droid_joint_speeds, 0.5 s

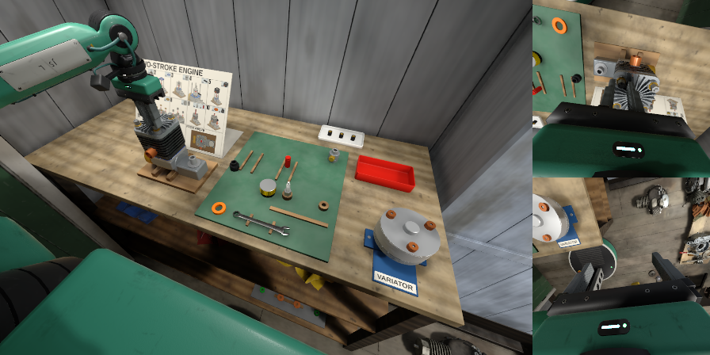R joints 150 83 -128 124 -72 104 -139, 397 -423 254, 0 0 -100, 0 -100 0, 110. L joints 130 79 -118 103 -80 99 -157, 492 512 225, 0 0 -100, 1 100 0, 22. Torso joints 577. Base. Head 22 46. Camera 127 30 548, 64 26 -73, 37 -93 0

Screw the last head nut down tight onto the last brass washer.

[0.01, 0.00, 0.00, 0.00, 0.01, 0.01, 0.00, 0.00, 0.10, -0.01, -0.11, 0.00, 0.02, -0.02, 1.32, 0.80, -0.004, 0.000, 0.000, 0.000, 0.00, 0.00]
